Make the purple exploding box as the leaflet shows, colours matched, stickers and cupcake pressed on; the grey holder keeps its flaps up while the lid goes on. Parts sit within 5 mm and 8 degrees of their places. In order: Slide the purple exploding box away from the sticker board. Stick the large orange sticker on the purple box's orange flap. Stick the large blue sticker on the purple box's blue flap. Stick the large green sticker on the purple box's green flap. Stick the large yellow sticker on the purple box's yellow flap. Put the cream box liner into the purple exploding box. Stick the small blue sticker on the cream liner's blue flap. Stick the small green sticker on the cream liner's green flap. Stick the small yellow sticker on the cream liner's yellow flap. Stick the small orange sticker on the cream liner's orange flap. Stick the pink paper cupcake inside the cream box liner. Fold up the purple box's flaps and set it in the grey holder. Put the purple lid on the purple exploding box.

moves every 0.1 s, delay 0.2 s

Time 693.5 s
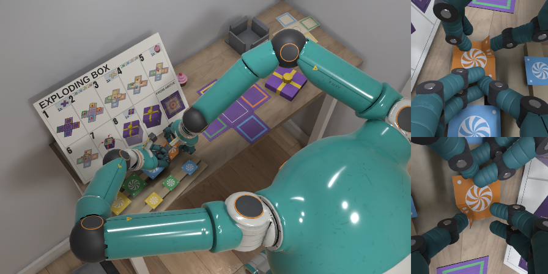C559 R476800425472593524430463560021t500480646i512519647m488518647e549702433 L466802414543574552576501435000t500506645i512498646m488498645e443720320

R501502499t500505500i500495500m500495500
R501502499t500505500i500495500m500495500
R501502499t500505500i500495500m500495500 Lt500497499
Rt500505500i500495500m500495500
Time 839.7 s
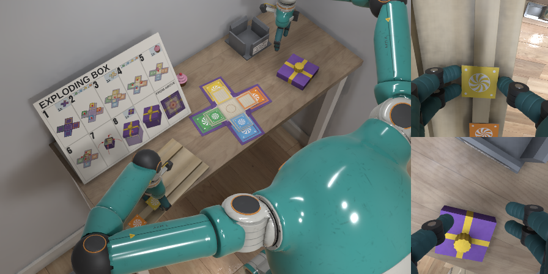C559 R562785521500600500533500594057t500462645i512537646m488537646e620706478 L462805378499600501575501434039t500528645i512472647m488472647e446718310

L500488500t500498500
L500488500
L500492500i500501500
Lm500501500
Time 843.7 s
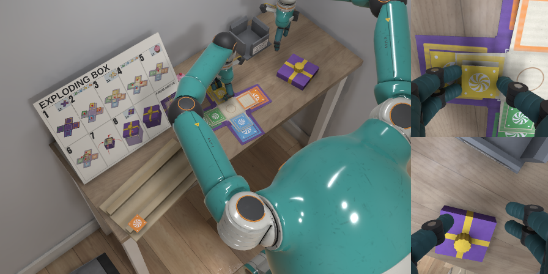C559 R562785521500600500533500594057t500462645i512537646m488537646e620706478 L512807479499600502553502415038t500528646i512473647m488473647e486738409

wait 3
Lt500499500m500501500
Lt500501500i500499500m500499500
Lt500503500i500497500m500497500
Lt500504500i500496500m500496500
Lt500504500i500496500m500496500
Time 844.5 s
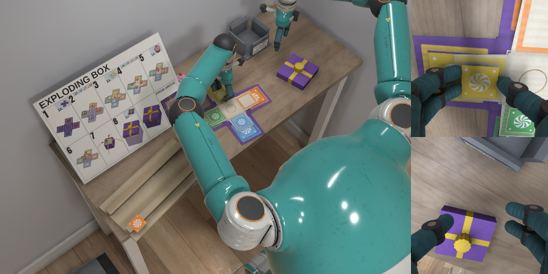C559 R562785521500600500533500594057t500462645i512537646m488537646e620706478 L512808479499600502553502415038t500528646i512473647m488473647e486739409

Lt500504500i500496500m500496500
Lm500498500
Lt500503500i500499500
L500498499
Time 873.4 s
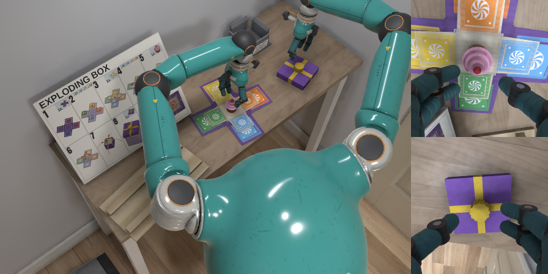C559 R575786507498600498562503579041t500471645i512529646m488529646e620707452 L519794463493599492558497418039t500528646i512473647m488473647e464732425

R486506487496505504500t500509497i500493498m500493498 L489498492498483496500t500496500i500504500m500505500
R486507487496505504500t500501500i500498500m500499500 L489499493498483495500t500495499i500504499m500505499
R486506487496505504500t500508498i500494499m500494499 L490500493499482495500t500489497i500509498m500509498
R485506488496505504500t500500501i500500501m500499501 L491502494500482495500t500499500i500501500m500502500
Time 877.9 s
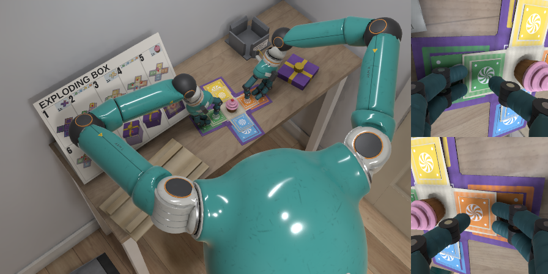C559 R537804476465591480579541546024t500481645i512522648m488522648e615715456 L503806455535591521579459547024t500519645i512478648m488478648e422744400

R494487497498500503500i500493498m500493498 L506486503502500497500i500507498m500506498
R492486496498500503500m500492498 L508486504502500497500i500508498m500507498
R490487495498500503500i500492497m500491497 L510487505502501497500i500509498m500508498
R488489493498499503500 L511488506502501496500i500509498m500509498
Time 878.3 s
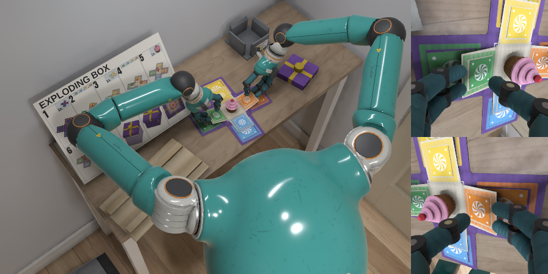C559 R536799476462590479578543545024t500481645i512522648m488522648e617713455 L504801455537590523577457546024t500519645i512478648m488478648e422743399

R488492493498499504500i500495498m500494498 L511491506502500496500i500508498
R489494494497500504500 L511494506502500496500
R492496495498500503500i500500501 L509496505502500496500i500502499m500501500
R495498497499500502500i500502501m500501501e498498500 L506498503i500499500m500498501
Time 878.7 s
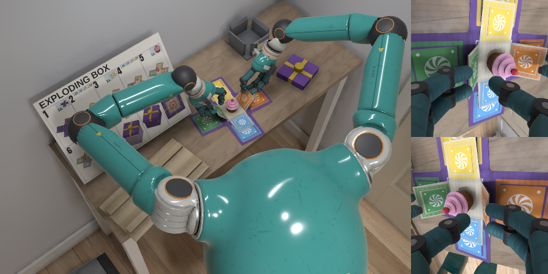C559 R532794474459588476576547545016t500481645i512514645m488514645e617712455 L507795457541588525576452545016t500519645i512486646m488486646e422741400

R502501501500500499500i500504501m500503501 L499502498499500501500i500497501m500497501
R509505505502500496500i500504501m500504502 L491505495498500504500i500496501m500496501
R512508507503500496500m500504502 L487508493497500505500i500496501m500496501
R512509507503500496500m500504502 L488509493497500504500i500496501
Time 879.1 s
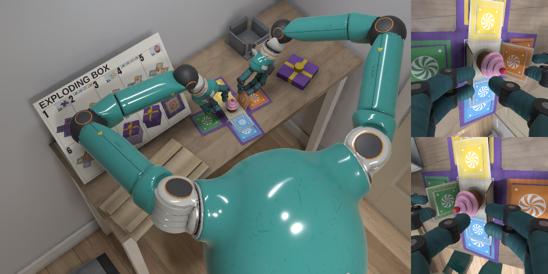C559 R531793473457587475575549544016t500481645i512515646m488513645e616712455 L509795458543587525575450545015t500519645i512487645m488486646e423742401

R512506507502500496500m500503501 L488506493498500504500
R512500507502500496500 L487501492498500504500m500499500
R518500506 L485500488e491492490
R522502505501501499500 L484502484499501501500
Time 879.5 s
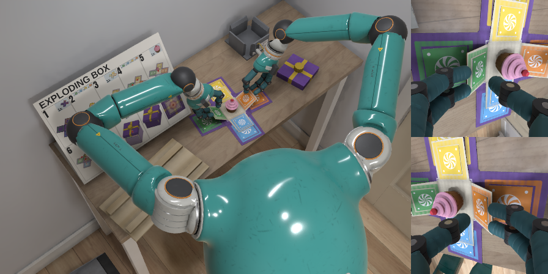C559 R536796476463590478578543545019t500481645i512518646m488517647e617712455 L504798455537590522578457546019t500519645i512482646m488483647e422741399

R523506504500501500500 L484505484
R521508503e512502496 L486508485
R519511503 L487512486
R515511503 L489512488
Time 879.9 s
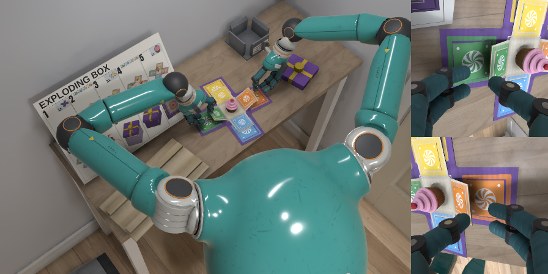C559 R545797479465591480579541545020t500481645i512518646m488518647e622712453 L497799449535591521579460546020t500519645i512482646m488482647e416739393

R509508502 L494507493
hold
hold
hold
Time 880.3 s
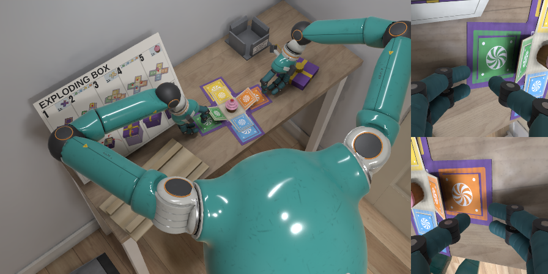C559 R552801480465591480579541545020t500481645i512518646m488518647e626713452 L493803444535591521579460546020t500519645i512482646m488482647e413740388

R500505499 L501505500
R499510499 L501510500
R499511499 L501511500
R500508500 L500509500
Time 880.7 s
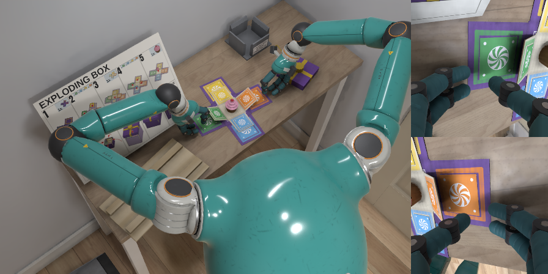C559 R552803479465591480579541545020t500481645i512518646m488518647e626714452 L493804444535592520579460546020t500519645i512482646m488482647e413741388

R500506500 L500506500
R499504499 L501503500
R497502498 L502502501
R496502497 L504502503
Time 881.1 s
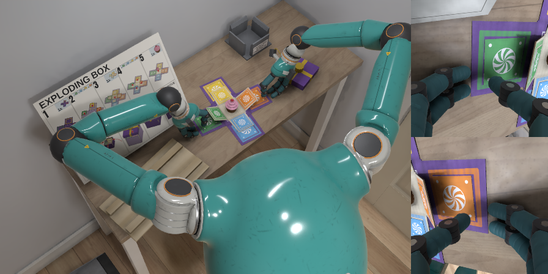C559 R551806480465591480579541545019t500481645i512518646m488518647e625716453 L493807444535592520579460546019t500519645i512482646m488483646e413743388

R495501497m500501500 L505502503m500498501
R495501497 L505502503i500499501
R496501498 L504502502
L504502502
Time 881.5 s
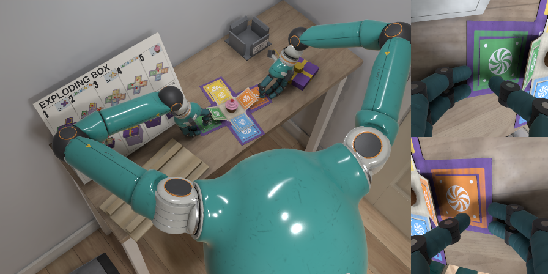C559 R550806478465592480579540545020t500481645i512518646m488518646e624716453 L494808444534592520579460546019t500519645i512483646m488483646e414743389

R497499499 L503500502
R497496499 L503497502
R498493499499500501500i500498500m500498500 L503494501501500498500
R498489499499500502500i500497500 L502490501502501497500i500503500m500502500
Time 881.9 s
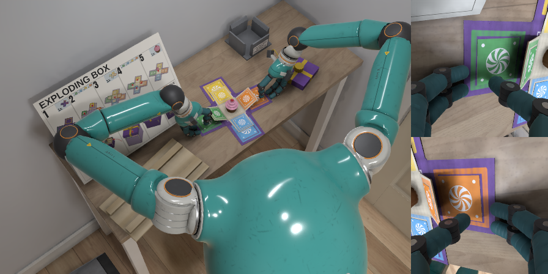C559 R549805478465592480580540545022t500481645i512520647m488520647e624715453 L495807445534592520579460547022t500519645i512480647m488480647e415743390

R497487498499500503500m500496499 L502487501502501497500i500504499m500504499
R497486498498500503500i500495499m500495499 L503485502502500497500i500505499
R495484497498500503500m500494499e501493497 L506483503i500506498m500505499e499490500
R493482496i500494498m500494498 L507482503501500498500i500507498m500506498
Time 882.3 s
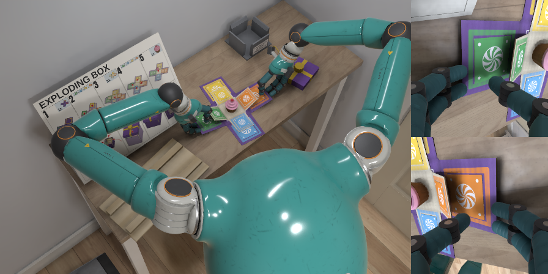C559 R549801478463591479579542545023t500481645i512521648m488521647e625714452 L495803445537590522578457545023t500519645i512478648m488478648e414742389

R491482494499500502500m500493498 L510482505502500497500m500507498
R489484493498500503500i500494498m500493498 L512483506i500507498
R486485492 L514484507501501498500i500507498m500506498
R485488492 L515487508i500506498m500505499
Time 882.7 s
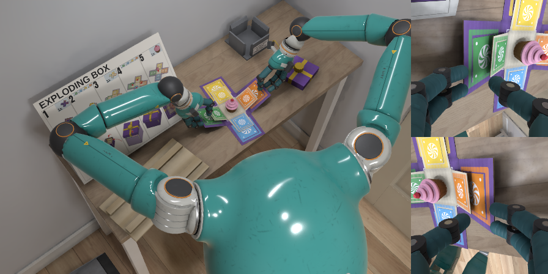C559 R547793477460589478578545544021t500481645i512519646m488519646e626711451 L498795447539589524577454545022t500519645i512480647m488480647e414738390

R484490492i500497500m500497500 L516489508
R484491491i500499501 L515491508i500502500
R485493492498500503500i500501501m500501501 L514493508501500497500i500500501m500499501
R487495493496500506500i500503502 L513494507503500494500i500498501m500497501
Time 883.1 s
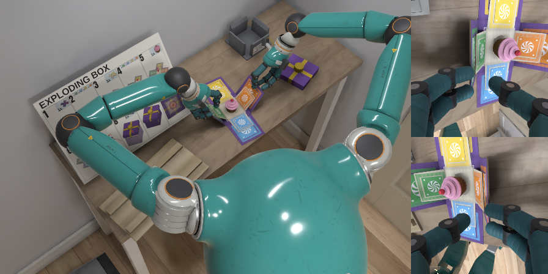C559 R541787473459589477577546544015t500481645i512513645m488513645e625708451 L504789450540589524577454544015t500519645i512486645m488487645e417736395

R490497494494500510500i500504502m500503502 L511496506506500490500m500496502
R493498496493500513500i500505502m500504502 L507498504508500487500i500497501m500496501
R497500498492500515500i500506502m500505502 L503500502508500485500i500497501
R499503499492500515500 L501501500508501485500i500496501
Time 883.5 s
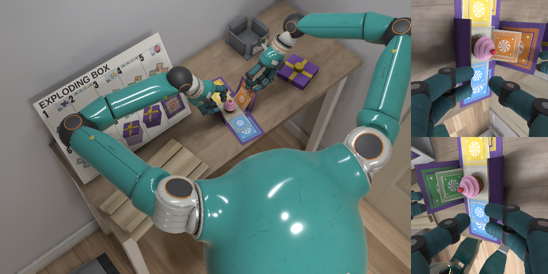C559 R536784470450582472571557541016t500481645i512514646m488514646e625710451 L509786453549582529571443541017t500519645i512486645m488484646e418738396

R500506500494500510500i500506501m500505501e511523501 L500504500505500490500i500496501
R499509499498500503500m500506501e504517502 L501506501502500497500i500497501e499504497
R497512498502500496500i500508502m500507502e498507503 L503508503498500504500i500498501e506498509
R496514498505500492500i500510503m500510503 L503509503496500508500i500500501e511495516
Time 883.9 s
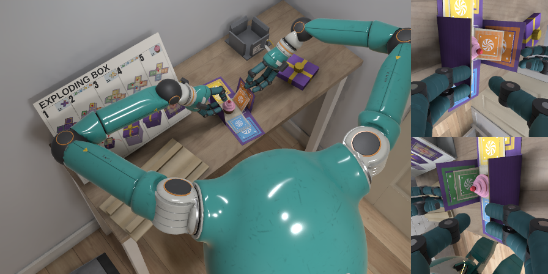C559 R535784470438570465560572535015t500481645i512513645m488513645e630719451 L509787453562570536560428535020t500519645i512482646m488482647e413745388

R497516498507500493500i500513504m500512504 L503510502498499510500i500501500
R498516498509501495500i500517506m500517506 L503508501501499511500
R499517497511501496500i500521508m500521508 L503507501503499511500
R499519497511501496500i500524509m500524509 L502506502503499511500
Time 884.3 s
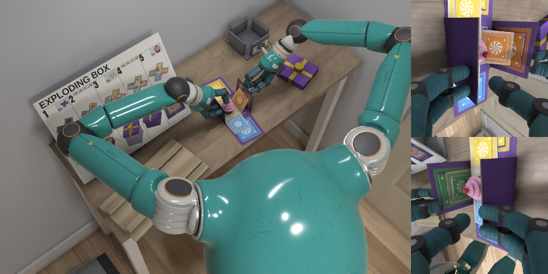C559 R534786469443577471566564541008t500481645i512507641m488506641e629718452 L511791453553578534568437537020t500519645i512481647m488482646e417743393

R497508498511501497500i500503501m500506502 L502505501503499511500
R499504497511501498500i500494498m500495499 L502504499504499510500
R499504497511501498500i500491497m500492498 L503505499505499510500
R499505498511502498500i500492497m500493498 L503506500505498510500
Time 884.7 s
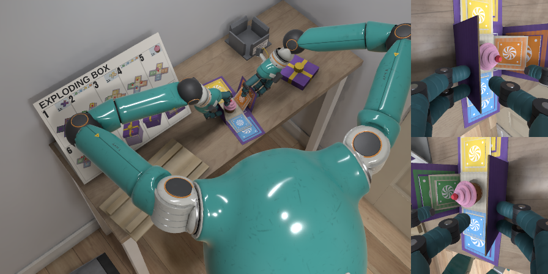C559 R533792468447584485569553549028t500481645i512526649m488526649e628715451 L512793454539584538577447535020t500519645i512482647m488482646e421742399

R499507498513502498500i500494498 L504507500505498512500i500501499
R499508497515503498500i500495498 L504507500506497514500
R499505497511502499500i500496499e487483499 L503505500504498510500
Ri500498500 L501502500502499504500
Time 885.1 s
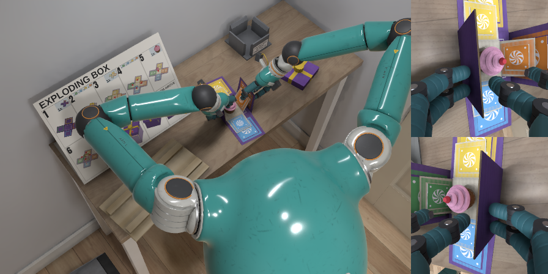C559 R533795468449586503572541556020t500481645i512518646m488519647e627710450 L513796454523586546585459534020t500519645i512482647m488482646e427742405

hold
hold
Ri500500501
hold
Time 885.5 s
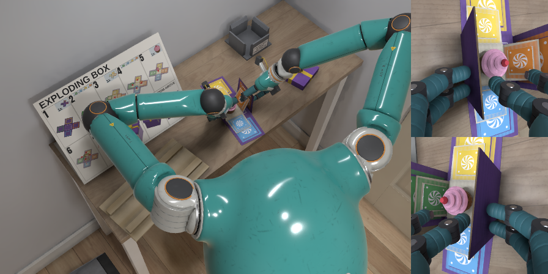C559 R533796467450586509573537558019t500481645i512516646m488518647e624705450 L513797454517586548587463534020t500519645i512482646m488482646e431742408

R500501501501500500500t500504501i500501501m500494500 L500501501t500495500i500499500m500505500
R501504502502501500500t500504500i500501500 L501504501500500501500
R501506502502501499500t500505500i500501500m500494500 L501506501501499502500t500495500m500505500
R500506500t500506500m500500499 L501506502501499502500t500495500m500499500
R499505500 L501505502500500501500t500495500
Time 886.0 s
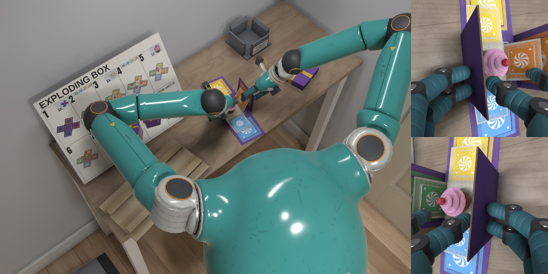C559 R533797468450586511574535558014t500484646i512517647m488514647e624705450 L513798454516586549587464534014t500515645i512482646m488485647e431742408

Rt500505500m500502500 Lt500495500
Rt500505500 L501501500t500495500m500499500
Ri500499500 Lt500497500i500499500m500501500
Rt500502498i500497499m500498499 Lt500499499i500501500m500503499
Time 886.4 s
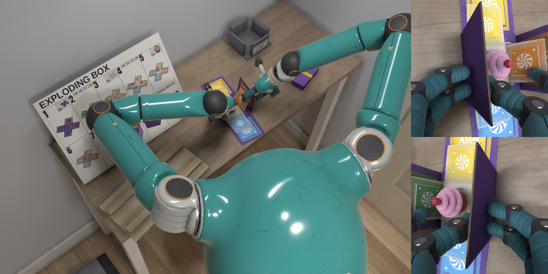C559 R533798468451586511574535558009t500490646i512517647m488515646e623706451 L513800455515586549587465534010t500509645i512481646m488483647e432743409

Rt500501499m500497499
Lt500499499i500503500m500504499
Rt500501499
Ri500499500 L500500500
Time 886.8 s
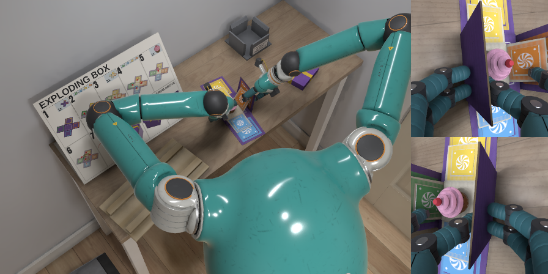C559 R533798468451586511574535558008t500491645i512517646m488515646e623706450 L514800455515586549587465534008t500507645i512482646m488484647e432743409

hold
R500499499t500503499i500498499m500497499 L500499500t500497499i500502499m500504499
R500494499t500508497i500494498m500493498 L500494500t500493497i500505498m500508498
R500488500t500513494i500489496m500489496 L500488500t500488494i500509497m500512496
R501483501t500513493i500489496m500487495 L502482501t500487493i500510496m500513495
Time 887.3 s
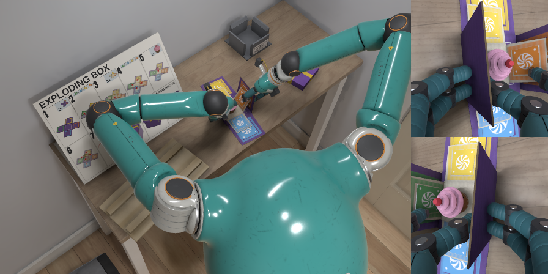C559 R533798468451586511574535558007t500491645i512516646m488515646e623706450 L513800455515586549587465534006t500507645i512484646m488485646e432743409

R502479504t500513493i500489496m500487495 L504478503m500513495
R505474508500499500500m500487495 L507473507500499500500t500488494i500509497e508481507
R509470512500498500500 L511470512500498500500
R513470517500497501500 L516470516500498500500
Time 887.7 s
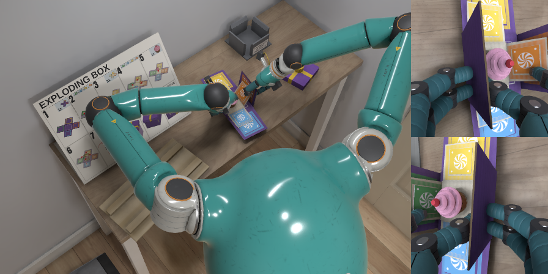C559 R534790469451586512574534558005t500493644i512515646m488514646e626703448 L514791455515586549587465535002t500505644i512486645m488486646e433739410

R516475521500497501500 L519474520500497500500
R520485527500497500500e514503493 L524483525500497499500
R524493531499497500500 L527492529500497499500
R525497532499497500500 L528497531501497500500
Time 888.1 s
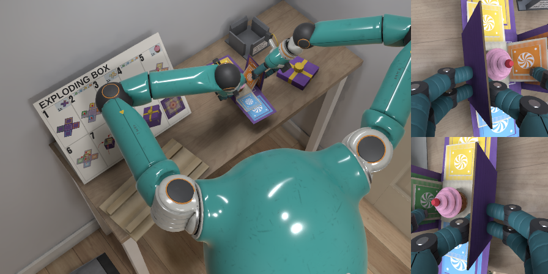C559 R540778477450586510571534561005t500493644i512515646m488514646e634703444 L521779463512586549586466538002t500505644i512485645m488486646e440731415

R526499533500497500500 L528498531501498500500
R526499533500497500500 L528498531501498499500
R523499530500497500500 L526497528501497499500
R514500518 L516498517
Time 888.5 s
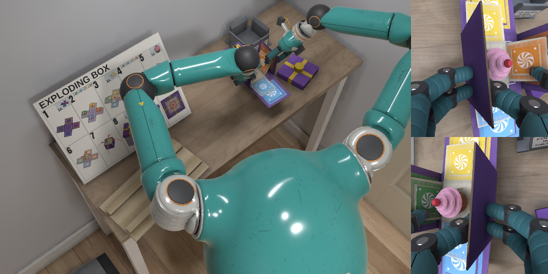C559 R551776492450586508569534564005t500493644i512515646m488514646e638706443 L533778477510586549584466542002t500505644i512485645m488486646e455731423

R505501506t500512494
L500500500
hold
hold
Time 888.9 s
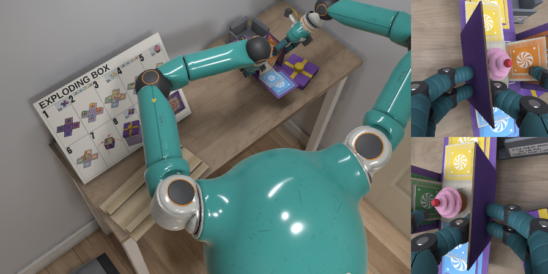C559 R556775498450586507567534566005t500493644i512515646m488514646e638709443 L539777483509586550583466544002t500505644i512485645m488486646e465730425

hold
B501499500
B502497501
Lm500513495 B503496502
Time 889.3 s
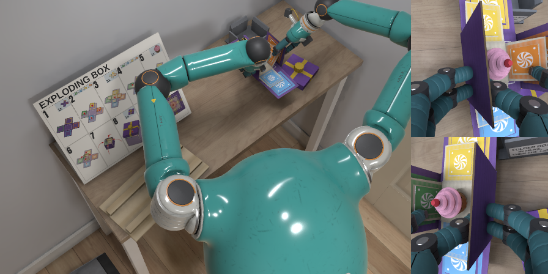C559 R556776498450586507567534565005t500493644i512515646m488514646e638709443 L539778483510586550583465544002t500505644i512485645m488486646e464731425

Rm500486495 B504496502
B505495502
B506494502
B506494503
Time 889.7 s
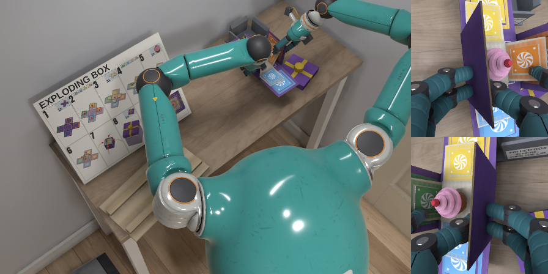C559 R557776500450586507567534566005t500493644i512515646m488514646e639709445 L539778485509586550583465544002t500505644i512485645m488486646e465731427

B507493503
B507493503
B507493503
B507493503
